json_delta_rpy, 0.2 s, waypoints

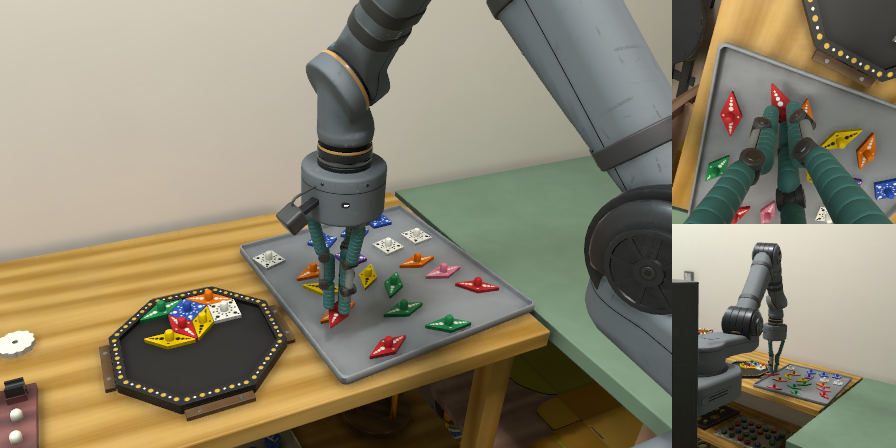R 561 93 62, 0 0 -100, 38 93 0, 11. Base. Camera -10 365 535, 79 -37 -49, -41 -91 3

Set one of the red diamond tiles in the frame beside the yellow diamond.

{"arm": {"position": {"x": 7.8, "y": 47.4, "z": 4.0}, "rotation": {"roll": 0.0, "pitch": 0.0, "yaw": -4.5}, "grip": 0.06}}
